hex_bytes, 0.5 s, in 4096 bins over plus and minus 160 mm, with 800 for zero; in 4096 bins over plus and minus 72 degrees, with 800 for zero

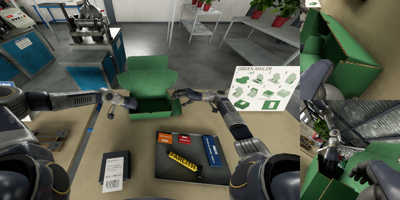R 182 505 411, -72 68 9, -68 -73 9, 81, tips 16 -2 124, 21 93 125, 4 94 125, -13 94 122, -27 95 107. L -129 578 405, -9 93 36, -100 -9 -2, 4, tips 15 -33 123, 19 -52 124, 5 -52 124, -12 -52 120, -28 -51 109. Base. Head 0 50. Camera 1377, 0 77 64, 100 0 0

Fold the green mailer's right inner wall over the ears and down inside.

7F77F57F77FC8077FB1857FB7A57F37FF86D7FD7FA85F7FB7FF8718008028517D9800800800800800800FFF800800800800800800800800800800800800800800800800800800800800
